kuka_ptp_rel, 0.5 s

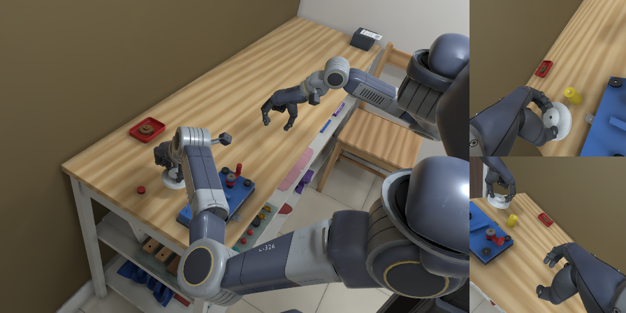R joints 104 54 -95 117 51 -66 7, 398 -346 175, 0 0 -100, 100 8 0, 45, tips 15 17 124, 24 77 125, 6 77 125, -10 40 66, -22 39 59. L joints 8 51 -67 66 36 -55 16, 574 -59 101, 1 0 -100, -80 59 -1, 34, tips 15 -22 124, 25 -72 126, 7 -70 125, -10 -40 59, -21 -40 54. Torso joints 664. Base. Camera 212 556 820, 24 -71 -66, -89 -43 15

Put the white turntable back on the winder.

L: PTP_REL {A1 7.04, A2 -0.97, A3 -1.25, A4 24.94, A5 -1.77, A6 -17.16, A7 6.44}
L: GRIP(19.1)
L: SET_thumb({thumb_x 1.0, thumb_y -1.0, thumb_z 0.6})
L: SET_ring({ring_x 0.1, ring_y -1.0, ring_z -3.1})
L: SET_little({little_x -0.6, little_y -0.5, little_z -2.0})
